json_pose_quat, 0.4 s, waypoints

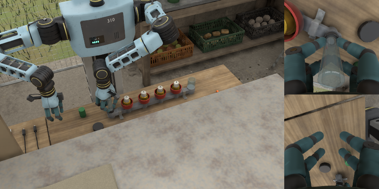R 317 -307 891, 0 0 -100, -97 26 0, 28, tips 19 -22 131, 19 22 131, -19 22 131, -19 -22 131. L 332 -80 860, 2 0 -100, 43 -90 0, 14, tips 18 14 129, 19 -16 129, -19 -5 127, -19 4 126. Base. Camera 1196 -220 1783, -67 24 -70, 37 93 -3
{"right": {"position": [0.317, -0.307, 0.891], "rotation": [0.002, -0.609, 0.793, -0.001], "gripper": 0.028, "thumb": [0.019, -0.022, 0.131], "index": [0.019, 0.022, 0.131], "middle": [-0.019, 0.022, 0.131], "ring": [-0.019, -0.022, 0.131]}, "left": {"position": [0.332, -0.080, 0.860], "rotation": [0.000, 0.975, 0.221, 0.010], "gripper": 0.014, "thumb": [0.018, 0.014, 0.129], "index": [0.019, -0.016, 0.129], "middle": [-0.019, -0.005, 0.127], "ring": [-0.019, 0.004, 0.126]}, "base": [0.000, 0.000, 0.000]}

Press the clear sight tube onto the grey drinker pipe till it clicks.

{"right": {"position": [0.319, -0.308, 0.890], "rotation": [0.001, -0.609, 0.793, -0.001], "thumb": [0.019, -0.021, 0.130]}, "left": {"position": [0.332, -0.079, 0.855], "rotation": [0.001, 0.975, 0.222, -0.001], "gripper": 0.000, "thumb": [0.018, -0.015, 0.111], "index": [0.019, 0.028, 0.097], "middle": [-0.019, 0.028, 0.099], "ring": [-0.019, -0.028, 0.099]}}
